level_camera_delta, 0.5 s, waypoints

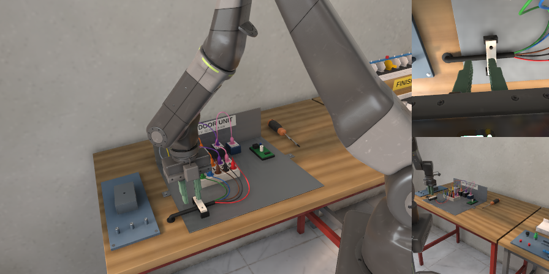R -85 500 645, 0 100 0, 93 0 36, 24. Base. Camera 1333, -4 46 89, 100 10 0

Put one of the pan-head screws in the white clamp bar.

R395487465500500501496 B500500500
